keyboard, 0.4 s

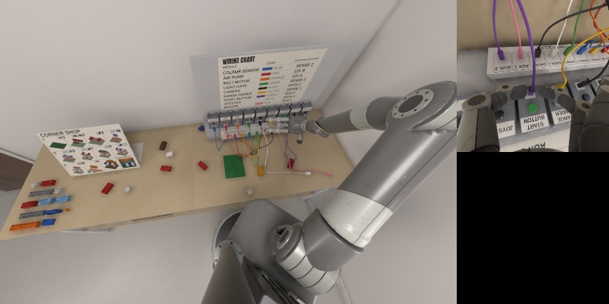R 334 738 588, -32 71 63, -95 -22 -23, 20, tips 0 -23 158, 30 126 156, 0 21 161, -30 125 156. Base. Head 33 62. Camera 923, 0 88 47, 100 0 0

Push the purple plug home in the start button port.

> a1 f5 s4 i8 e1 l5
